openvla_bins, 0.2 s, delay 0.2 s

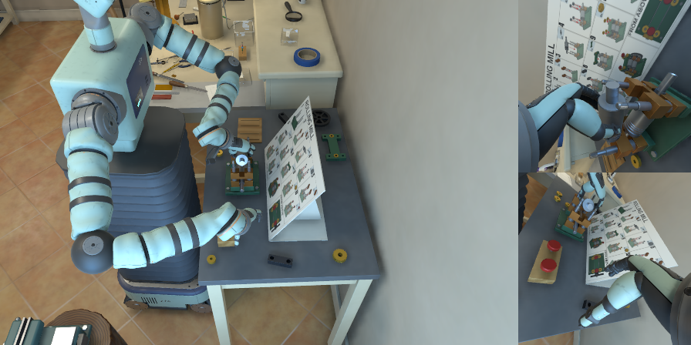R -35 164 1109, 0 66 75, 54 -63 55, 81, tips 13 -10 103, 18 88 105, 3 89 105. L -60 -63 1345, -3 28 96, -100 4 -4, 35, tips 13 -15 105, 18 -63 105, 3 -62 105. Base. Camera 1113, 0 -66 -75

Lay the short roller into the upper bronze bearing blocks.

128 128 128 128 128 128 255 128 128 128 128 128 128 128 128 128 128 129 131 126 128 128 63 128 128 128 128 128 128 128 128 128 128 128 128
